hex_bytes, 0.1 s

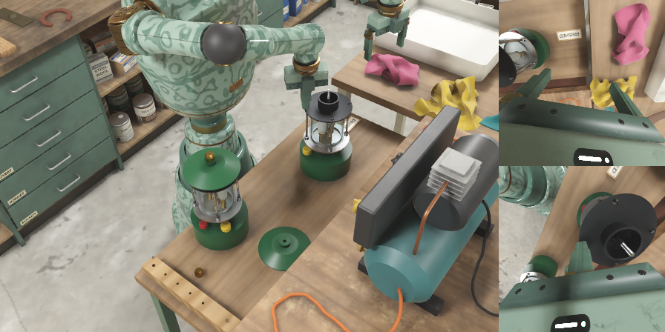R 95 958 1156, 0 100 1, 100 -1 9, 0. L 332 901 1316, 0 100 0, 86 0 51, 110. Base. Camera 1209, -5 72 69, 100 6 0

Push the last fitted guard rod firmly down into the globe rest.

7F27F97B6800800800FFF800800800800800800012800800800
